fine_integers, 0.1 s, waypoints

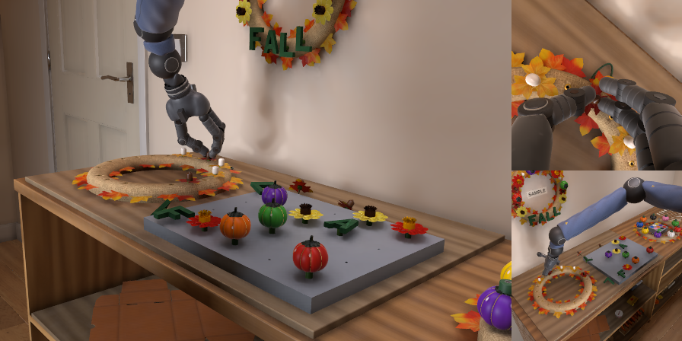R 992 222 78, 52 -1 -85, 41 -88 26, 3, tips 0 -13 176, 15 12 177, -15 13 177. Camera 21 -818 372, 72 65 -24, 67 -74 3
99165,22229,7758,28015,7146,7800,284,0,-1286,17574,1517,1228,17664,-1517,1269,17710

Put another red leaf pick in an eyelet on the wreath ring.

99223,22143,6774,28010,7146,7804,0,0,-986,17474,1517,1299,17664,-1517,948,17633
